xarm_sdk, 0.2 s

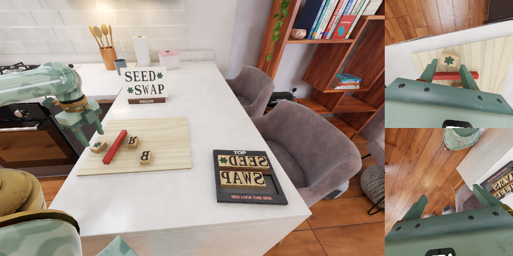R 341 -231 254, 0 0 -100, 0 100 0, 110. L 289 557 68, -1 0 -100, 97 25 -1, 54. Base. Head 34 39. Camera 153 48 433, 64 43 -63, 56 -83 0
right.set_servo_cartesian([341.2, -230.7, 254.3, 180.0, 0.0, -180.0])
right.set_gripper_position(850)
left.set_servo_cartesian([288.8, 556.9, 68.2, -179.5, 0.1, 104.7])
left.set_gripper_position(415)
base.move(0.0, 0.0, 0.0)
head.move(33.8, 39.3)

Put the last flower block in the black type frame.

right.set_servo_cartesian([341.2, -230.6, 254.2, 180.0, 0.0, -180.0])
left.set_servo_cartesian([289.7, 556.2, 68.8, -179.5, 0.1, 104.7])
left.set_gripper_position(411)
base.move(0.0, 0.1, 0.0)
